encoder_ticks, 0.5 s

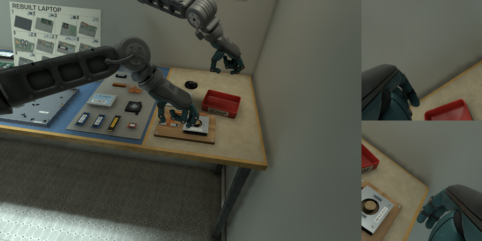R joints -5 11 -36 101 -21 -65 48, 429 -82 127, 0 -1 -100, 100 -10 0, 59, tips 15 10 125, 24 84 125, 6 84 125, -10 40 66. L joints 27 23 -47 80 12 -54 40, 592 141 154, 1 0 -100, -100 8 0, 20, tips 17 -23 106, 17 -71 108, 6 -43 74, -10 -40 66. Torso joints 645. Base. Camera 441 -511 533, 0 73 -69, 100 3 4
1996,2175,1641,3202,1812,1311,2595,59,15,10,125,24,84,125,6,84,125,-10,40,66,2355,2314,1515,2960,2184,1430,2505,20,17,-23,106,17,-71,108,6,-43,74,-10,-40,66,645,0,0,2048

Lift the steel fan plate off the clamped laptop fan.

2180,2093,1501,2965,1809,1306,2751,59,15,10,125,24,84,125,6,84,126,-10,40,67,2370,2313,1517,2921,2200,1456,2486,21,17,-22,106,17,-72,108,6,-43,75,-10,-40,66,645,0,0,2048
